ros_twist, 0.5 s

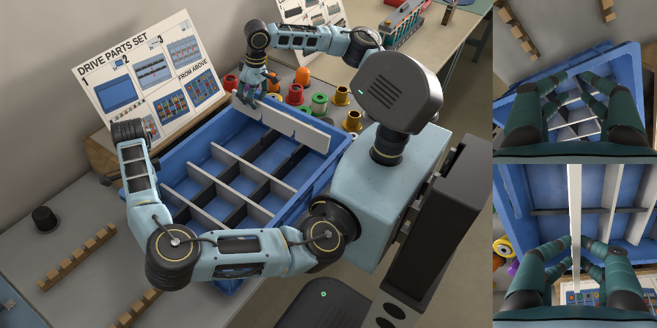R 527 -152 205, 0 10 -100, 1 100 10, 4, tips 19 -9 130, 19 10 130, -19 11 130, -19 -9 130. L 507 304 190, 0 0 -100, 90 -43 0, 19, tips 19 17 131, 19 -18 131, -19 -17 131, -19 18 131. Base. Camera -100 665 1021, 43 -54 -73, -79 -62 0

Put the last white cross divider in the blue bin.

right_twist: {linear: {x: -0.001, y: -0.001, z: -0.118}, angular: {x: -0.01, y: -0.04, z: 0.00}}
right_gripper: {position: 0.000}
right_thumb: {thumb_x: 0.000, thumb_y: 0.000, thumb_z: 0.000}
right_index: {index_x: 0.000, index_y: 0.000, index_z: 0.000}
right_middle: {middle_x: 0.000, middle_y: 0.000, middle_z: 0.000}
right_ring: {ring_x: 0.000, ring_y: 0.000, ring_z: 0.000}
left_twist: {linear: {x: 0.000, y: 0.000, z: 0.000}, angular: {x: 0.00, y: 0.00, z: 0.00}}
left_gripper: {position: 0.019}
left_thumb: {thumb_x: 0.000, thumb_y: 0.000, thumb_z: 0.000}
left_index: {index_x: 0.000, index_y: 0.000, index_z: 0.000}
left_middle: {middle_x: 0.000, middle_y: 0.000, middle_z: 0.000}
left_ring: {ring_x: 0.000, ring_y: 0.000, ring_z: 0.000}
cmd_vel: {linear: {x: 0.000, y: 0.000}, angular: {z: 0.000}}
